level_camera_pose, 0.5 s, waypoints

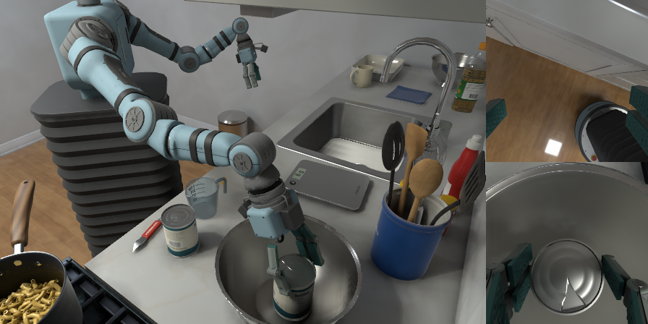R 89 486 377, 34 89 -31, -67 0 -74, 75. L 44 469 1303, 26 95 -17, -24 -11 -97, 120. Camera 596, -1 55 83, 100 2 0
R522621344534589469433500426075 L511617576526595483476489403120

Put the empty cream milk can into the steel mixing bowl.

R522621344534589469433500426096
